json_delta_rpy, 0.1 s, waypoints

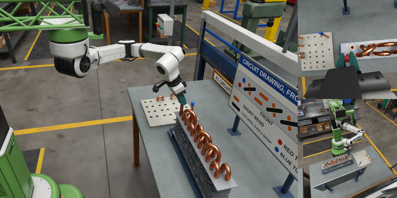R 799 -30 243, 43 4 -90, 9 -100 1, 17. Base. Camera 426 -890 856, 20 81 -55, 97 -22 2

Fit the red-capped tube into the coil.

{"arm": {"position": {"x": 0.2, "y": 0.0, "z": -3.3}, "rotation": {"roll": 0.0, "pitch": 0.1, "yaw": -0.7}, "grip": 0.25}, "base": {"forward": 0.7, "left": 0.3, "turn_left": 0.0}}
